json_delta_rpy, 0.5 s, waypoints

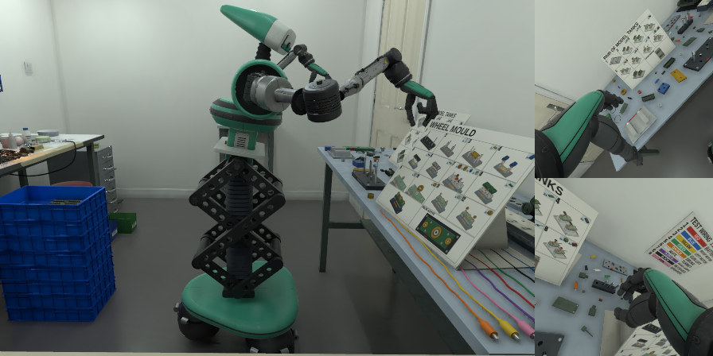R 570 -272 1048, 6 -1 -100, 97 -24 6, 21, tips 15 29 125, 24 65 126, 7 65 125, -10 40 66, -22 39 59. L 337 350 1125, 1 0 -100, -97 26 -1, 96, tips 15 12 123, 21 -106 124, 4 -106 125, -13 -107 122, -28 -104 102. Base. Camera 66 -1418 1164, 1 97 -26, 100 -1 2

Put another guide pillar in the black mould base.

{"right": {"position": {"x": 122.4, "y": -27.4, "z": -68.8}, "rotation": {"roll": -0.3, "pitch": -2.2, "yaw": -14.6}, "thumb": {"thumb_x": -0.3, "thumb_y": 0.5, "thumb_z": 0.0}, "middle": {"middle_x": 0.0, "middle_y": -0.2, "middle_z": -0.1}, "ring": {"ring_x": 0.0, "ring_y": 0.0, "ring_z": -0.5}, "little": {"little_x": 0.1, "little_y": 0.0, "little_z": 0.1}}, "left": {"position": {"x": -0.1, "y": -0.2, "z": 0.5}}}
